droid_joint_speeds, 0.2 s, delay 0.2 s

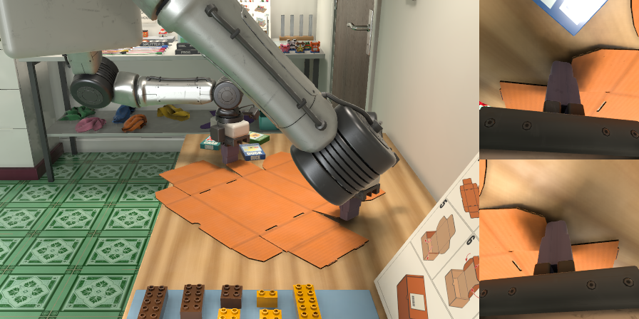R joints 37 25 -66 81 44 -80 38, 484 -137 22, 0 -1 -100, 21 -98 1, 0. L joints 10 29 -34 99 29 -91 46, 403 235 22, 0 1 -100, 21 -98 -1, 0. Torso joints 448. Base. Camera -119 -817 510, 43 82 -39, 88 -47 -1

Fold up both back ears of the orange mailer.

[0.08, -0.03, 0.00, 0.23, 0.03, -0.23, 0.18, 1.00, 0.10, -0.08, -0.02, 0.17, 0.00, -0.26, 0.12, 1.00, 0.000, 0.000, 0.000, 0.00]
